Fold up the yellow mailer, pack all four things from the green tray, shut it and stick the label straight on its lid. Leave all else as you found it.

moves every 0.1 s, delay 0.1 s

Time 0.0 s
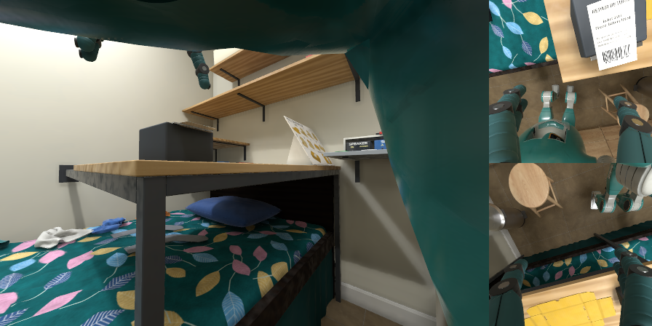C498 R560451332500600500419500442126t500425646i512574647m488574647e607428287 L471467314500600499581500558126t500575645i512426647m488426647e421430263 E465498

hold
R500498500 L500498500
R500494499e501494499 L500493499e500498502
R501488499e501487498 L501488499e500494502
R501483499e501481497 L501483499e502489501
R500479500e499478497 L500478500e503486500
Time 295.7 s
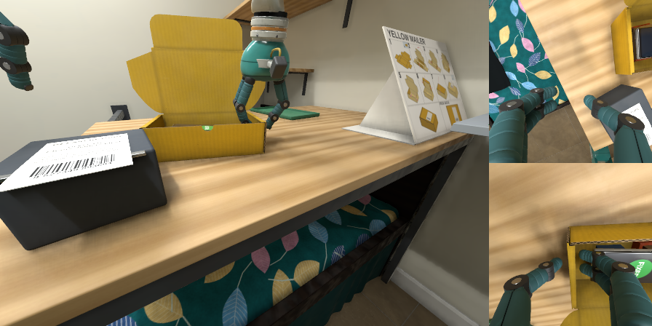C525 R512523346496598520402500478023t500480645i512519647m488520646e581474301 L423504312500598518600500501039t500529645i512472646m488472646e372444247 E500525

R498499499t500505500i500495500m500496500
Rt500505500i500495500m500496500
R498500500t500505500i500495500m500496500
R500501500500501500500t500505500i500495500m500496500
R510500499500503500500t500500499i500495500m500496500
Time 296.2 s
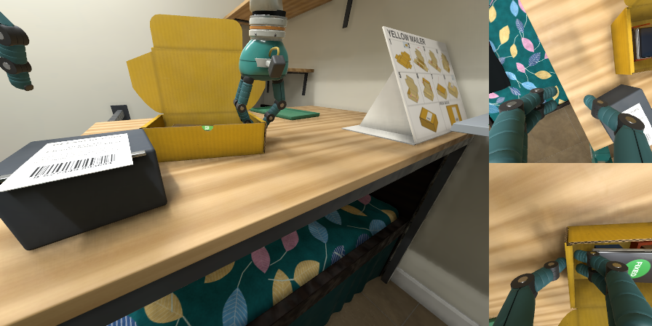C525 R511523346496598520402500478010t500487646i512512647m488515646e580474301 L423504312500598518600500501039t500529645i512472646m488472646e372444247 E500525

R521500498500506500500t500499500i500499500m500496501
R527501495500507500500t500506497i500494497m500496498
R527501491500506500500t500519492i500485493m500488494
R522501485500506500500t500528484i500478489m500479489
R518500479500506500500t500529482i500476487m500476488
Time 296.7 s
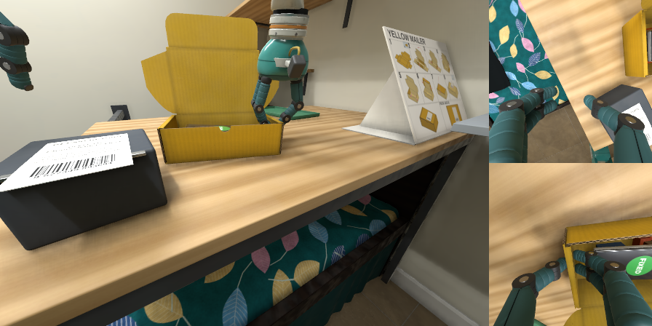C525 R520523344497598521401500487006t500488645i512511647m488512647e589474299 L423504312500598518600500501039t500529645i512472646m488472646e372444247 E500525

R516499476500505500500t500528483i500475487
R516499476499504500500t500527483
R515499476499504500500
R514500477500504500500m500478489
R508499486500503500500
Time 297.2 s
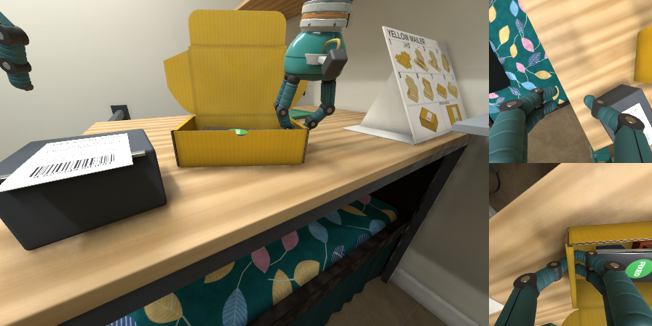C525 R531523331499598521400500497003t500491644i512511647m488511646e601474294 L423504312500598518600500501039t500529645i512472646m488472646e372444247 E500525

hold
hold
hold
Rt500521488i500481491m500483492 L508496506504507500500
Rt500508497i500493498m500494498 L516493513507514499500
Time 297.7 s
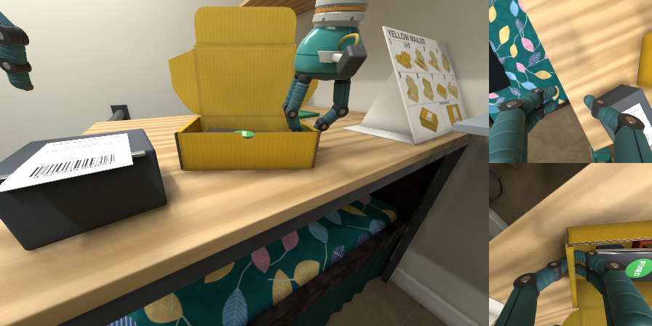C525 R533523328500598521400500500003t500491644i512511647m488511646e603474292 L423504312500598518600500501039t500529645i512472646m488472646e372444247 E500525

R500500500t500499500i500501500m500501500 L519491515508516499500
Rt500498500i500502500m500502500 L518491515508516499500
Rt500497500i500503500m500503500 L518492515509516498500
R500498500t500497500i500504500m500504500 L518492515509516498500
R500487500t500487500i500512500m500512500 L518491515508516499500
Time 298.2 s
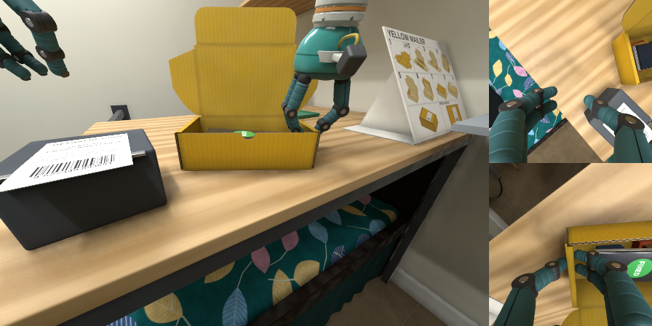C525 R533523328500598521400500500009t500487645i512513647m488514646e603474292 L433499320509595531596500472039t500529645i512472646m488472646e373444251 E500525

R501475500500499500500t500485500i500514499m500513500 L517492515508516499500
R503469502502495500500 L517492515509516498500
R505469503504491500500i500506500 L518492515509516498500
R508475504506488500500e512485492 L518491515508516499500
R510482505507485501500t500499500e518489488 L518491516508516499500
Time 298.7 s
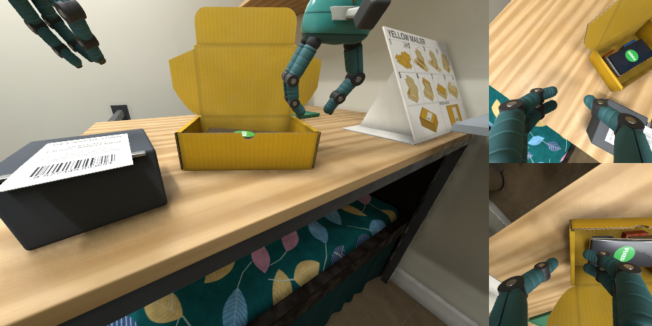C525 R534510328498597524400500493038t500472645i512527646m488527647e605468292 L444494329523588541583504444039t500529645i512472646m488472646e375445255 E500525

R510487505507484501500 L518492515509516499500
R510489505507484501500 L518492516509516499500e505499509
R510490506508484501500 L519492519508516498500
R510491505508484501500 L521493523508515498500
R510491505507485501500 L521498533506510499500
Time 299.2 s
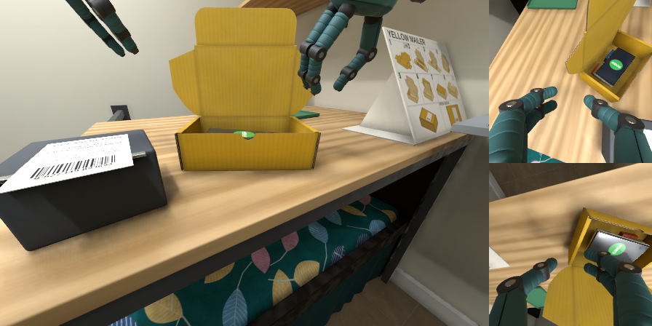C525 R539503331487593535407501464040t500471645i512528647m488528647e614464284 L454490338538581544562513423039t500529645i512472646m488472646e378445260 E500525

R510490506507485501500 L520500539503506500500
R511490506507484501500 L513501527
R511490505507484501500
R510490505507484501500
R509490506508484502500 L499500499
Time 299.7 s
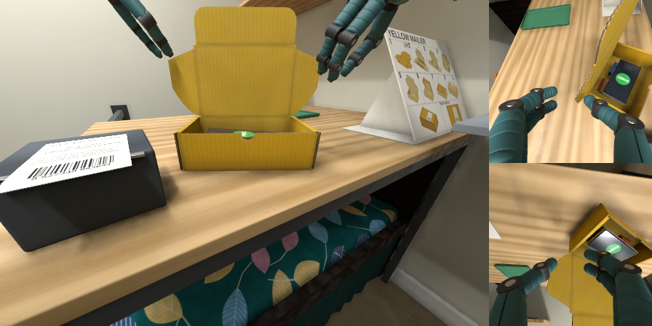C525 R545497334474587542422507438040t500471645i512528647m488528647e623463275 L462489352544578544553517417039t500529645i512472646m488472646e385448272 E500525

R509490507508484502500
R510490509507485501500
R508489515507485501500
R503488522507485501500
R495489533505490500500
